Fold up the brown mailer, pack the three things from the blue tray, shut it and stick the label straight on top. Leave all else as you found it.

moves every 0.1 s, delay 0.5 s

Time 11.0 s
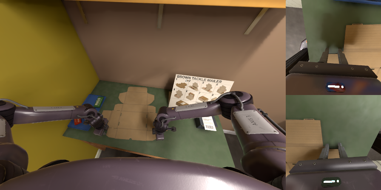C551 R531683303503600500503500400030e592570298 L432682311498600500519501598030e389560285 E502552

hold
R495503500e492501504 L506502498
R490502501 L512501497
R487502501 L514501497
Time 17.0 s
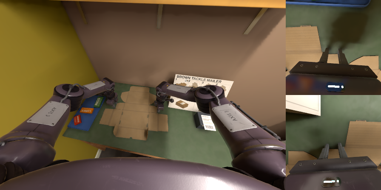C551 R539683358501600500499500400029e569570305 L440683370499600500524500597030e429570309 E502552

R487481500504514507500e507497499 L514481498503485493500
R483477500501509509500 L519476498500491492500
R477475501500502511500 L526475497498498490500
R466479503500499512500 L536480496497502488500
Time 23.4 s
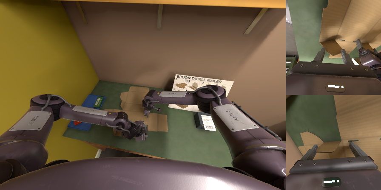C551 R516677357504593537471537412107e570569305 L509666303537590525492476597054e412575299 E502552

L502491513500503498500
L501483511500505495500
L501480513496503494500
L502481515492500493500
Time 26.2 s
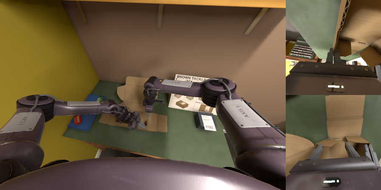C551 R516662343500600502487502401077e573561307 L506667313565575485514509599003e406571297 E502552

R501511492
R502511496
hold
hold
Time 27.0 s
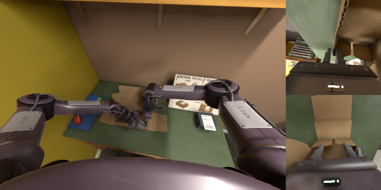C551 R514664333500600502488502401068e576563307 L506667315564575485513508599015e406571298 E502552

hold
L501500500
L501501500
hold
L501500500
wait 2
L491490501500492501516
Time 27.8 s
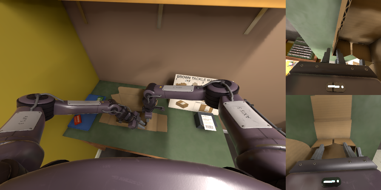C551 R514664332499600501488501401063e576563307 L506667315564575486512508599020e406571298 E502552

L481481501499484502500
L477479501499482503500
L477481502499482503500
L477487507499482502500
L476494511500482502500
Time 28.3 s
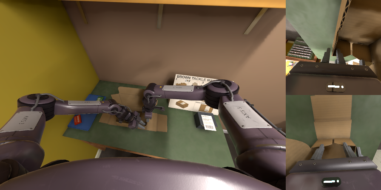C551 R514664332499600501488501401063e576563307 L506667315564575487510509599020e406571298 E502552

L475497514500482503500
L474499514499482503500
L474500514499481503500
R503506500 L474500515499482503500e492494490
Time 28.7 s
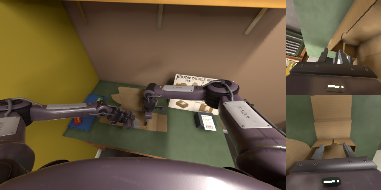C551 R514664333500600501488501401063e576563307 L497659316563578502485510598036e394566289 E502552

L474500515499482503500e493493492
L474500515500482503500
L474500514500482503500
L474500515499482503500
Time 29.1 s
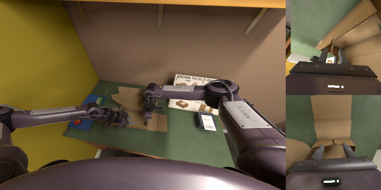C551 R514664333499600501488501401063e576563307 L484657323556581520455509589036e387564281 E502552

L475499515499482503500
L474500515500481503500
L476501514500481503500
L479505514499482503500
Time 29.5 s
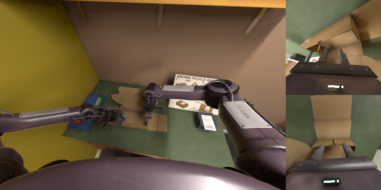C551 R514664333499600501488501401063e576563307 L474657329546583532434508575036e383561276 E502552

L489522516499483503500
L499539517500484503500e521522526
L505547516500484503500e527527528
L506545514500485502500e529529523
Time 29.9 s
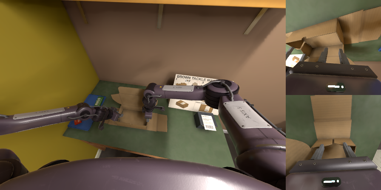C551 R514664333499600501488501401063e576563307 L460657336530585544413505550036e382560273 E502552

L505528507500491501500
hold
hold
L501499499500501500464
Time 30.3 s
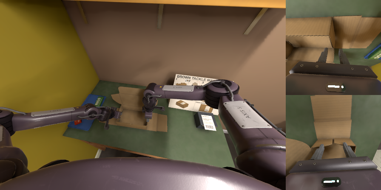C551 R514664333500600501488501401063e576563307 L456669344514586549403501526036e386566279 E502552

L501500500
hold
hold
hold
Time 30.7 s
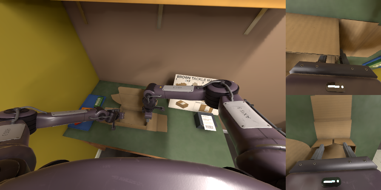C551 R514665332499600501488501401063e576563307 L457679346507586550401500514036e394574285 E502552

hold
hold
hold
R503504500
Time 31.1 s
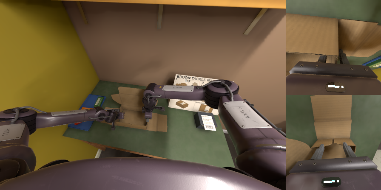C551 R514665333499600501488501401063e576563307 L457679347508586550401500515032e394574285 E502552

R503492500 L501502500
R504480500499501499500 L502503500
R510482497500508500500 L501504499
R517494492500516500460 L501504499
R522500491500519500460
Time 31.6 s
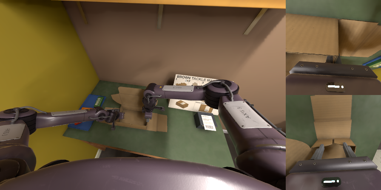C551 R514665333499600501488501401063e576563307 L457680347508586550401500515003e394574285 E502552

R522501492500519500460
R522501492500519500500
R521501493500519500500
R521502493500519500460
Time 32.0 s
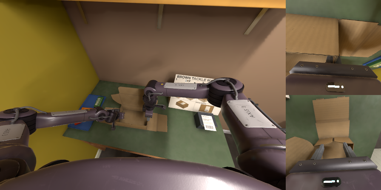C551 R515659332500600500486500401064e579561306 L458679346508586550401500515003e394574284 E502552

R521504494500519500460
R521505496500519500500e515501492
R520507498500518500500
R519509500500518500500
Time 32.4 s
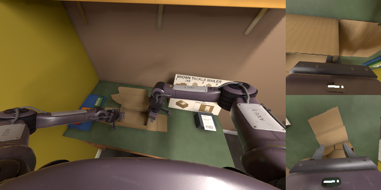C551 R525659328500600501455500411054e588562302 L457679346508586550401500515003e394574284 E502552

R519511501500519500500
R519511501500519500500
R519511501500519500500
R519512502500519500500
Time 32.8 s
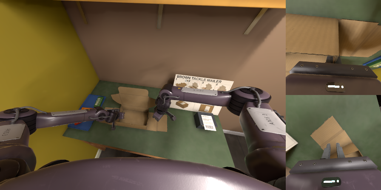C551 R533661326500600501433500426019e596564298 L457679346508586550401500515003e394574284 E502552

R518512502500519500500
R518512502500519500500
R518511502500519500500
R518511502500518500500e506502494
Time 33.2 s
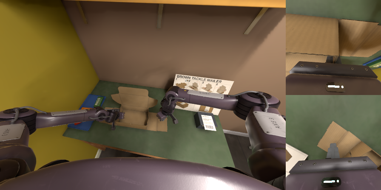C551 R543665326500600500413500451000e602566294 L457679346508586550401500515003e394574284 E502552

R517510501500516500500
R511506501500511500500
hold
R500500500
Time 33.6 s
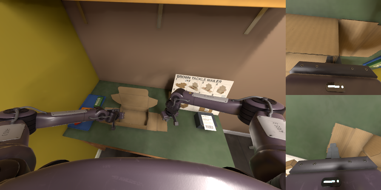C551 R551671327500600500402500479000e605569290 L457679346508586550401500515003e394574284 E502552

hold
hold
hold
hold
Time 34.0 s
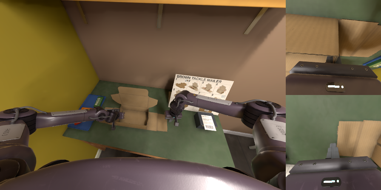C551 R558675328500600500400500502000e608570287 L457679347508586550401500515003e394574284 E502552

hold
R499500500
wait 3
R500510500
R499521502
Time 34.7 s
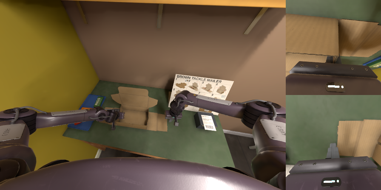C551 R558675328500600500400500503000e608570287 L457679347508586550401500515003e394574284 E502552

R498519501
R497511501
R494505501
R490501501502500500500
R490500501509500501500
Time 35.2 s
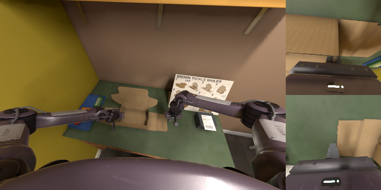C551 R557677329500600500400500502000e607571288 L457679347508586550401500515003e394574284 E502552

R490498501516500502500 L500504499499500500500
R491497501519499502500e517498485
R492497500518500501500e514498487
R492496500511507501500
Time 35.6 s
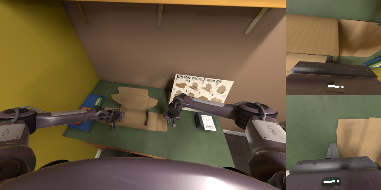C551 R556683329501600500400501503000e604574289 L457679347508586550401500515003e394574284 E502552

R493494499505514502500
R493486500502513502500
R490477501501508503500
R477471503501502509500
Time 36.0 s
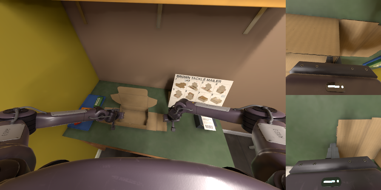C551 R555682330502598519400502503000e609574284 L456679347507586550401500515003e393574285 E502552

R465470505502498515500
R465475504503497518500e510491493
R470484503503497519500
R481500502503497519500
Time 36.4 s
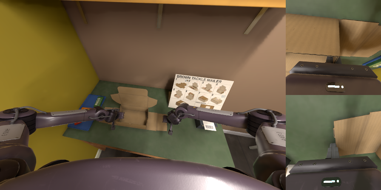C551 R555679329507596529402501519000e611575281 L457679347507586550401500515003e393574284 E502552

R488514501504497518500
R495524500503498515500
R499527499502499511500
R499522499502500507500
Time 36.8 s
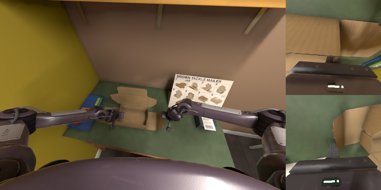C551 R545668331490595531403484519000e614571280 L456680347507586550401500515003e393574285 E502552

R496512500501500504540
R496493500500500501540
R495475500500500500540e504489503
R488466502500500497540e501487509
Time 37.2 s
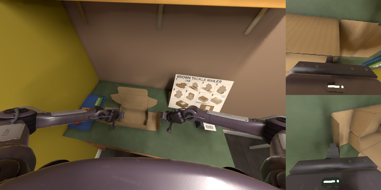C551 R539672332466588534410459514000e618573272 L457680347507586550401500515003e394574284 E502552

R476464503499500494500e493492517
R466471504499500491500e479499529
R462481505499500488500 L502504498
R464490508501501486500
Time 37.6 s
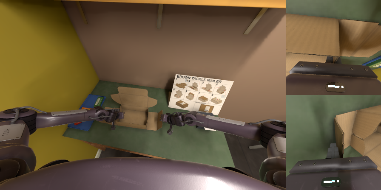C551 R538677332460585535413453513001e618576271 L457679347508586550401500515003e394574284 E502552

R468496511503502484500
R470504513505502483500
R470511513506502484500
R480518510506501485500
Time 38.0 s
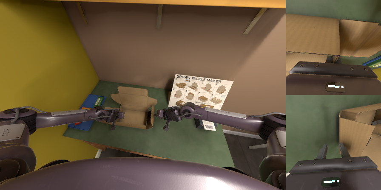C551 R531665333465587535410459514041e615572278 L456679347507586550401500515003e393574285 E502552

R494524508506501486479e464517504
R506527507506501488500
R510528505506500491500
R512522503504500495500
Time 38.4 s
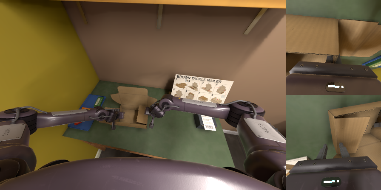C551 R515661338488592538403482514040e595577293 L457679347507586550401500514003e394574285 E502552

R512515500501500498500
R509508498500500498487
R505504498500500496500
R503503499500500497497
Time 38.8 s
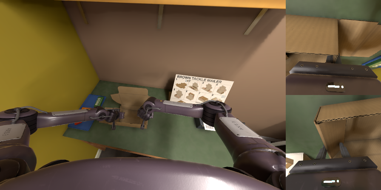C551 R511671342508589546401501515041e578584297 L457680347507586550401500514003e395574285 E502552

R502504499
R502508499500500499500
R503512499500500499493
R503515499500500499497
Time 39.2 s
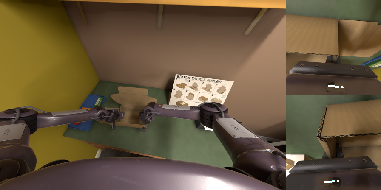C551 R515678342513586549401506515014e577585296 L457680347507586550401500514003e394574285 E502552

R504518499
hold
R500500501500500500500 L500501501500500500500
hold
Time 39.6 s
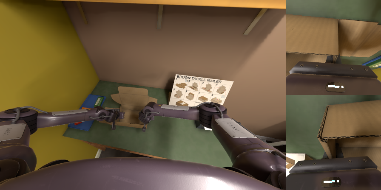C551 R515678343514586549401508515014e576586296 L457680347507587550401500514003e395574285 E502552

hold
hold
hold
R503507497501501496500
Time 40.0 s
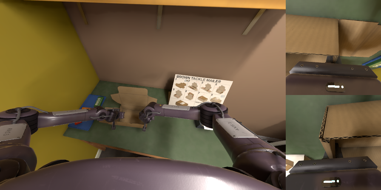C551 R514679344511587548401505514013e577585298 L457680348507586550401500514003e394575286 E502552

R505514496502502495500
R506516495501501496500
R505515495500501496493
R506515495501501496493
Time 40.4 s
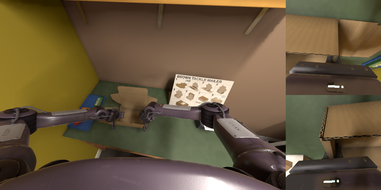C551 R514678342511587548401505514012e578585295 L457679347507586550401500513003e394574284 E502552

R505515496502501497493
hold
hold
hold
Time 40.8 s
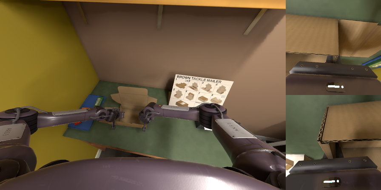C551 R515679343513586549401507514014e576586296 L457680348507586550401500513003e395574285 E502552

R506514496
hold
hold
L501501498500500500520
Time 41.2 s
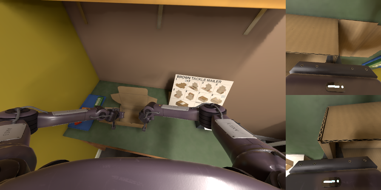C551 R515679343513587548401507514013e576586296 L457680348507587550401500513003e395574285 E502552

hold
hold
hold
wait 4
R504511496502501498500 L500488496498501501500
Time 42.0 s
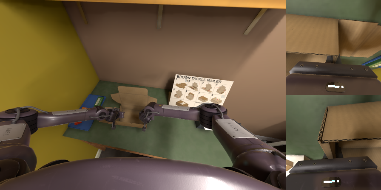C551 R515679343512587548401506514012e577586296 L457680348507587550401500513006e395574285 E502552

R501506496503501502500e502497501 L499468488493502501500
R500504496503500503504 L496454484490503502500
R501503496503500501504 L492452483489503503500
L479464488488503503500
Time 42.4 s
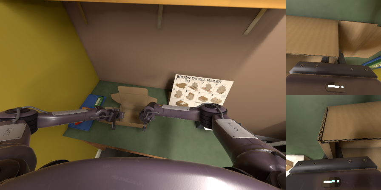C551 R515679343512587548401506514012e577586296 L457680348507587549401500513023e395574285 E502552

L462484499488503502500e492481497
L452501507488502502478
L450510510488503502500
L453516510489503503500
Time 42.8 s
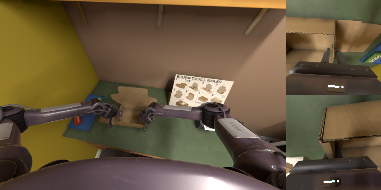C551 R514679342508587548401501515010e579585295 L455666342506592539401500517023e390569282 E502552

L457523511490503503500
L460527511490503502500
L461527512490502502500
L470520509492502502500
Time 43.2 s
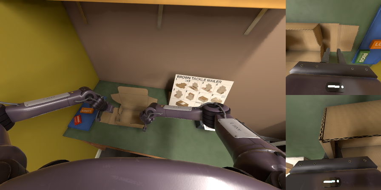C551 R514679342508587548401501516010e579585295 L438661342504597522402500521023e386561281 E502552

R501503498 L485509504496501502500
hold
L500499499
hold
